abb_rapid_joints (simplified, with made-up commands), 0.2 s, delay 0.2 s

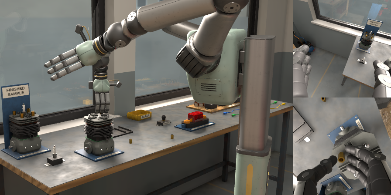R joints 113 7 -128 81 -59 27 37, 601 -62 203, 1 0 -100, -61 79 0, 19, tips 0 -19 144, 23 15 146, 0 18 147, -23 15 146. L joints 42 139 -42 142 -12 0 -146, 470 421 469, 86 -7 -50, -8 -100 0, 126, tips 0 76 145, 23 -74 147, 0 -74 147, -23 -74 147. Torso joints 767. Base. Camera -253 1536 661, 36 -91 -22, -93 -37 1
T_ROB_R: MoveAbsJ [113.2,6.8,-127.8,80.9,-58.9,27.3,36.6], v10, fine, tool0;
T_ROB_R: g_MoveTo 19.4;
T_ROB_R: Set_thumb [0.0,-19.1,144.4];
T_ROB_R: Set_index [23.0,15.4,145.8];
T_ROB_R: Set_middle [0.0,18.0,147.0];
T_ROB_R: Set_ring [-23.0,15.2,145.6];
T_ROB_L: MoveAbsJ [41.7,139.1,-42.0,141.6,-11.8,-0.4,-145.7], v10, fine, tool0;
T_ROB_L: g_MoveTo 126.1;
T_ROB_L: Set_thumb [0.0,75.7,144.9];
T_ROB_L: Set_index [23.0,-74.1,146.5];
T_ROB_L: Set_middle [0.0,-74.1,146.5];
T_ROB_L: Set_ring [-23.0,-74.1,146.5];
Set_torso [766.8];
Set_base [0.0,0.0,0.0];

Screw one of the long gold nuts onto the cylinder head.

T_ROB_R: MoveAbsJ [113.4,6.9,-127.8,81.4,-58.8,26.8,-15.1], v10, fine, tool0;
T_ROB_R: g_MoveTo 18.3;
T_ROB_R: Set_thumb [0.0,-18.8,145.1];
T_ROB_R: Set_index [23.0,17.3,146.5];
T_ROB_R: Set_middle [0.0,17.7,147.0];
T_ROB_R: Set_ring [-23.0,17.1,146.2];
T_ROB_L: MoveAbsJ [41.8,139.1,-42.0,141.5,-11.8,-0.4,-145.8], v10, fine, tool0;
Set_base [-0.1,0.1,0.0];
